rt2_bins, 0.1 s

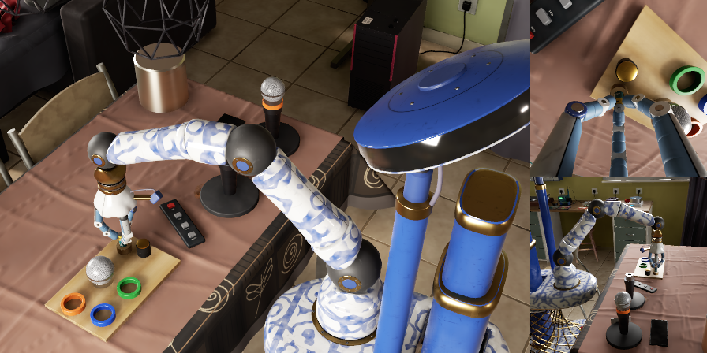R 586 54 815, 1 -1 -100, 9 100 -1, 12, tips 0 -13 147, 13 7 146, -12 7 146. Base. Camera -189 1031 2109, 29 -67 -68, -92 -40 0

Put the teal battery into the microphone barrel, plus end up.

0 128 128 133 128 128 128 255 128 130 126 125 126 125 131 126 125 128 128 128
